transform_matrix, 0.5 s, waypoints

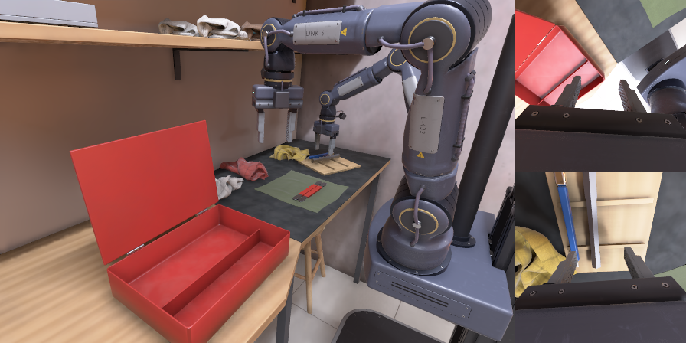R 494 -359 80, 0 0 -100, -92 40 0, 74. L 399 249 283, 1 0 -100, -71 -71 -1, 60. Base. Camera 57 845 471, 51 -77 -38, -83 -56 2
right matrix: -0.399 -0.917 0.000 0.494 -0.917 0.399 0.005 -0.359 -0.005 0.002 -1.000 0.080; gripper: 0.074
left matrix: 0.707 -0.708 0.006 0.399 -0.708 -0.707 0.002 0.249 0.003 -0.006 -1.000 0.283; gripper: 0.060
base: 0.000 0.000 0.000

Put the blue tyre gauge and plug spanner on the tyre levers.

right matrix: -0.439 -0.899 -0.005 0.505 -0.899 0.439 0.001 -0.400 0.002 0.004 -1.000 0.060
left matrix: 0.707 -0.708 0.006 0.399 -0.708 -0.707 0.002 0.249 0.002 -0.006 -1.000 0.283
